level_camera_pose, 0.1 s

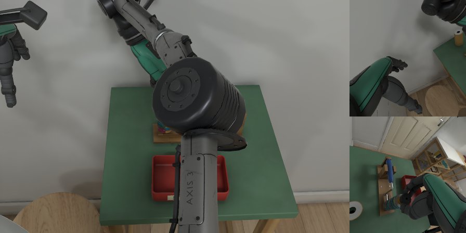R -4 548 555, -1 100 0, 84 1 -55, 23, tips 15 28 124, 24 67 125, 6 66 125, -10 40 64, -21 40 58. L -261 413 445, 0 100 0, 13 0 -99, 96, tips 15 12 123, 21 -106 124, 4 -106 125, -13 -107 122, -28 -104 102. Base. Camera 708, 2 75 66, 100 -3 0
R499637389499600500584501445023t500500500i500500500m500500500r500500500l500500500 L435603361500600500513500401096t500500500i500500500m500500500r500500500l500500500 B500500500

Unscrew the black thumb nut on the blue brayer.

R499637388500600499597500477007t501510497i499493498m500495498r500500497l500500497
